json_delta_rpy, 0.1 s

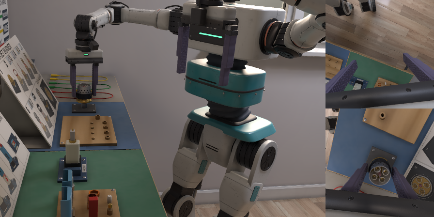R 410 -369 917, 0 0 -100, 96 -29 0, 66. L 439 221 1125, 0 0 -100, 0 100 0, 128. Base. Camera 1123 788 1323, -67 -68 -32, -73 68 8

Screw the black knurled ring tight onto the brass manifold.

{"right": {"position": {"x": -0.2, "y": -0.1, "z": 0.3}, "rotation": {"roll": 0.0, "pitch": 0.0, "yaw": 11.7}}}
